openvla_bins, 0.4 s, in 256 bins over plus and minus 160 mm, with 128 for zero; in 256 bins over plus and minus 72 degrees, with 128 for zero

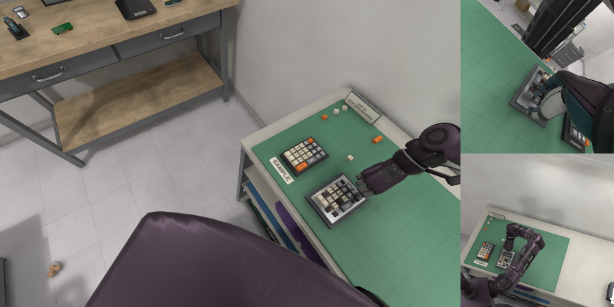R 383 103 539, 10 41 91, -87 48 -12, 15, tips 12 22 104, 12 62 106, 5 37 62, -8 34 55, -18 33 50. Base. Camera 588, 0 -46 -89

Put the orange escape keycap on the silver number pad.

123 93 146 127 148 174 39 128 128 128 128 125 127 128 128 128 128 128 128 128 128 128 128 128 128
